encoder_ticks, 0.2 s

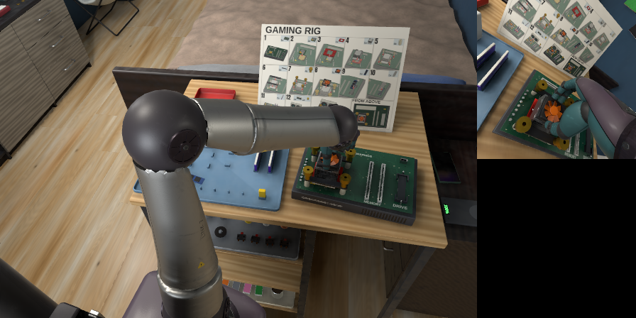R joints -10 14 -42 108 47 35 -59, 509 -158 120, 0 0 -100, 100 -5 0, 44, tips 15 17 124, 24 76 125, 6 76 125, -10 40 58, -21 40 53. Torso joints 560. Base. Camera -109 -193 774, 62 28 -73, 33 -94 -8
1934,2211,1569,3280,2584,2441,1379,44,15,17,124,24,76,125,6,76,125,-10,40,58,-21,40,53,560,0,0,2048

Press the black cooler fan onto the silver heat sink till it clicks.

1950,2216,1578,3273,2597,2457,1348,29,20,62,107,21,52,119,5,53,117,-10,41,57,-21,41,52,560,0,0,2048
